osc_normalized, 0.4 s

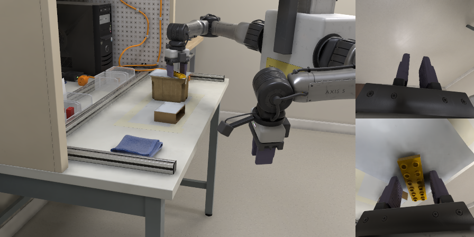R 320 -413 128, 0 0 -100, -99 -14 0, 54. L 485 425 139, -13 -21 -97, -32 -92 24, 22. Base. Camera 1013 1081 521, -40 -85 -34, -91 42 3

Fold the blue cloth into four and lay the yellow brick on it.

[0.000, 0.000, 0.000, 0.000, 0.000, 0.000, 0.53, 0.000, 0.000, 0.000, 0.000, 0.000, 0.000, 0.54, 0.000, 0.000, 0.000]
